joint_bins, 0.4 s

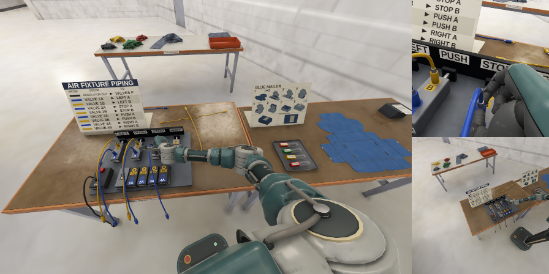R joints 45 21 -74 83 -3 -48 108, 636 65 936, 32 48 -82, 94 -29 19, 0, tips 19 36 104, 18 60 109, 7 43 65, -10 41 59, -20 37 55. Torso joints 846. Base. Head -23 50. Camera 125 -32 1562, 58 -25 -77, -39 -92 0

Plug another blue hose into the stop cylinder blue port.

126 126 128 123 125 132 129 0 128 128 128 128 128 128 128 128 128 128 128 128 128 128 128 128 128 128 128 128 128
